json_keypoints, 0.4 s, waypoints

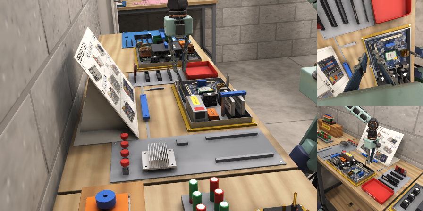R 452 -348 100, 1 0 -100, -100 0 -1, 22. Base. Camera 643 953 511, -7 -91 -40, -99 10 -6
{"arm": {"points": [451.1, -347.9, 220.1, 473.0, -348.5, 100.3, 431.3, -348.4, 99.9]}, "base": [0.0, 0.0, 0.000]}

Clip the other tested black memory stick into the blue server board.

{"arm": {"points": [467.0, -500.2, 214.2, 488.1, -500.3, 94.2, 446.1, -500.2, 94.1]}}
